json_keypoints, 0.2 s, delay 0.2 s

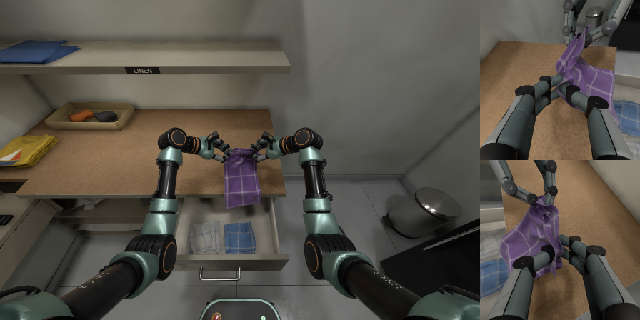R 643 -51 941, 39 69 -62, 92 -28 26, 0, tips 0 -6 146, 12 4 147, -12 4 148. L 643 48 941, 39 -68 -62, -92 -29 -26, 0, tips 0 7 146, 12 -4 148, -12 -4 146. Base. Head 0 48. Camera 133 0 1465, 67 0 -74, 0 -100 0
{"right": {"points": [597.0, -133.3, 1014.6, 634.1, -48.1, 938.0, 652.5, -53.8, 943.2], "thumb": [0.0, -5.7, 146.5], "index": [11.5, 4.2, 147.4], "middle": [-11.5, 4.1, 147.8]}, "left": {"points": [596.2, 130.1, 1015.1, 633.8, 45.5, 938.1, 652.2, 51.3, 943.4], "thumb": [0.0, 6.6, 146.1], "index": [11.5, -3.8, 147.7], "middle": [-11.5, -3.6, 146.5]}, "base": [0.0, 0.0, 0.000], "head": [-0.001, 0.837]}

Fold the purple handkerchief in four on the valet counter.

{"right": {"points": [621.2, -133.4, 996.5, 655.4, -48.1, 918.7, 674.0, -53.4, 923.6], "thumb": [0.0, 22.1, 129.2], "index": [11.5, -17.5, 135.2], "middle": [-11.5, -19.7, 134.6]}, "left": {"points": [621.5, 131.1, 996.3, 656.0, 46.3, 918.1, 674.6, 51.7, 923.0], "thumb": [0.0, -6.7, 139.9], "index": [11.5, 8.3, 142.4], "middle": [-11.5, 4.6, 142.3]}, "base": [0.0, -0.1, 0.000]}
